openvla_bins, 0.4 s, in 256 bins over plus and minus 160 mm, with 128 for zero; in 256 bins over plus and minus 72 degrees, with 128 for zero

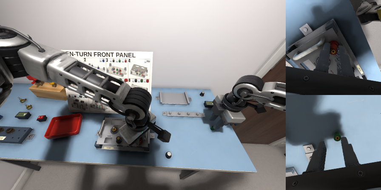R 318 122 480, 0 69 72, -3 72 -69, 30. L -13 166 407, 0 70 72, -73 49 -48, 14. Base. Head 0 46. Camera 472, 0 -70 -72

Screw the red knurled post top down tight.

128 128 128 128 128 128 70 128 128 128 128 137 137 14 128 128 128 128 128
